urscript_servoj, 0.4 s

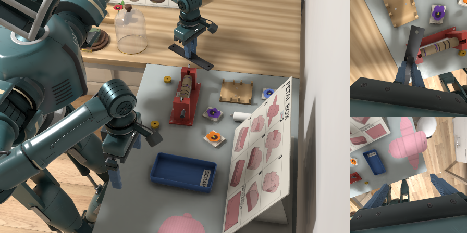R joints 128 55 -99 100 -64 108 -132, 407 -273 367, 0 0 -100, 0 -100 0, 110. L joints 66 87 -66 119 89 -91 7, 353 397 146, 1 1 -100, -42 -91 -1, 15. Torso joints 381. Base. Camera 765 -936 1305, -23 65 -73, 95 31 -3
servoj([2.2349, 0.9589, -1.7223, 1.7521, -1.1166, 1.8853, -2.3045]) # right
rq_move(0) # right
servoj([1.1556, 1.5138, -1.1491, 2.0764, 1.5446, -1.5857, 0.1250]) # left
rq_move(220) # left
set_torso([0.381])
set_base([0.000, 0.000, 0.0000])

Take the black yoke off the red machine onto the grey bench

servoj([0.9845, 1.5797, -1.2646, 1.9423, 1.4651, -1.3033, 0.4891]) # left
rq_move(238) # left
